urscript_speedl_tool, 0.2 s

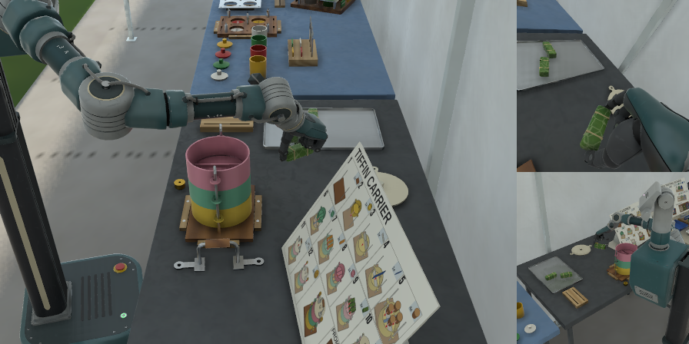R 83 730 1119, -13 97 19, 85 1 53, 47, tips 16 6 125, 16 92 126, 6 45 63, -10 43 56, -22 42 51. Base. Camera 867, -1 58 82, 100 1 0

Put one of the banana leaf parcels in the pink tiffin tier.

speedl(in_tool([0.078, -0.085, -0.193, -0.14, -0.04, 0.58]), a=5)
rq_move(167)
set_thumb([-0.008, 0.000, 0.000])
set_index([0.000, 0.000, 0.000])
set_middle([0.000, 0.000, 0.000])
set_ring([0.000, 0.000, 0.000])
set_little([0.000, 0.000, 0.000])
set_base([0.000, 0.000, 0.00])
